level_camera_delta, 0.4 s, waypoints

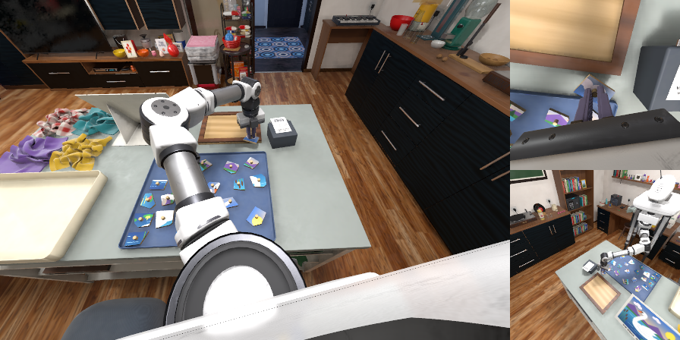R -18 538 607, 0 100 0, 92 0 39, 10. Base. Camera 610, 0 80 60, 100 0 0

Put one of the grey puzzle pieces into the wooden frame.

R494500561500454500490 B500500500
